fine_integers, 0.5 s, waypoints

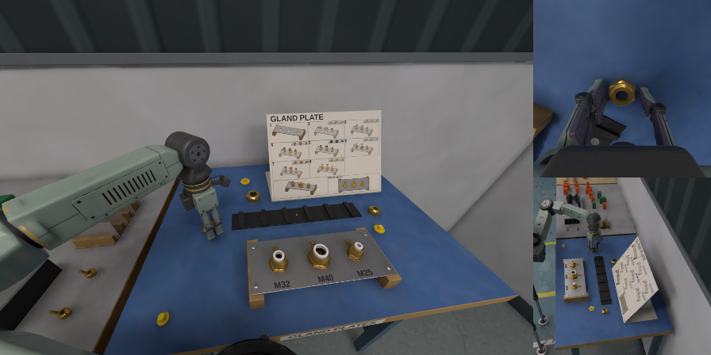R 608 111 902, 0 0 -100, 83 55 -1, 53. Base. Camera 243 -11 1322, 81 -11 -58, -13 -99 0
60753,11100,90189,-14846,-27673,84,5281,0,0,0

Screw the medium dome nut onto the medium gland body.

60753,11100,90189,-14732,-27800,-111,3479,-20,20,2
